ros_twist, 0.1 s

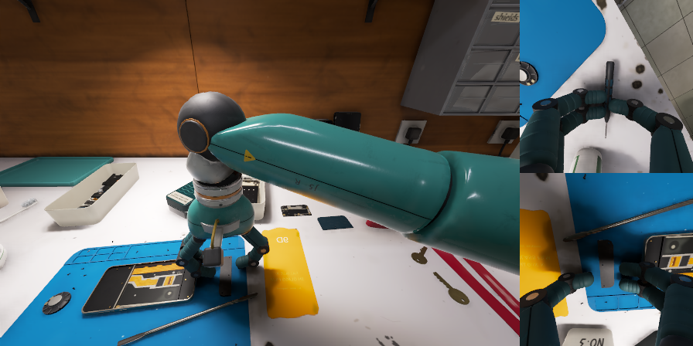R 405 52 757, 0 2 -100, -10 99 2, 30, tips 0 -24 129, 12 23 131, -12 23 131. L 298 374 756, 2 -1 -100, -76 65 -2, 2, tips 0 12 130, 12 -8 130, -12 -8 131. Base. Head -1 29. Camera 199 -1 1048, 88 -1 -48, -1 -100 0

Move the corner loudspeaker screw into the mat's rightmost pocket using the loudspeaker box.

right_twist: {linear: {x: 0.000, y: 0.000, z: 0.000}, angular: {x: 0.00, y: 0.00, z: 0.00}}
right_gripper: {position: 0.031}
right_thumb: {thumb_x: 0.000, thumb_y: 0.000, thumb_z: 0.000}
right_index: {index_x: 0.000, index_y: 0.000, index_z: 0.000}
right_middle: {middle_x: 0.000, middle_y: 0.000, middle_z: 0.000}
left_twist: {linear: {x: 0.000, y: 0.000, z: 0.000}, angular: {x: 0.00, y: 0.00, z: 0.00}}
left_gripper: {position: 0.000}
left_thumb: {thumb_x: 0.000, thumb_y: 0.000, thumb_z: 0.000}
left_index: {index_x: 0.000, index_y: 0.000, index_z: 0.000}
left_middle: {middle_x: 0.000, middle_y: 0.000, middle_z: 0.000}
cmd_vel: {linear: {x: 0.000, y: 0.000}, angular: {z: 0.00}}
head: {pan: 0.00, tilt: 0.00}
